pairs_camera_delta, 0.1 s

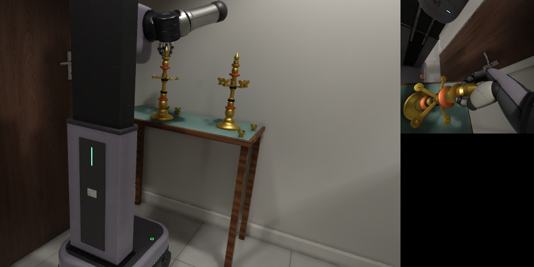R -184 -424 1435, -8 96 25, -94 1 -34, 21, tips 13 22 104, 21 54 105, 6 55 105, -8 36 47. Base. Camera 1089, 10 -96 -25

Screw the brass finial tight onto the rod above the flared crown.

position x=-1 y=+0 z=+1 rotation rx=-3.0 ry=+32.9 rz=+9.2 grip=-15 thumb thumb_x=+1 thumb_y=+15 thumb_z=-4 index index_x=-2 index_y=-7 index_z=-2 middle middle_x=-1 middle_y=-8 middle_z=-3 ring ring_x=+0 ring_y=+0 ring_z=+0 | base forward=+0 left=+0 turn_left=+0.0
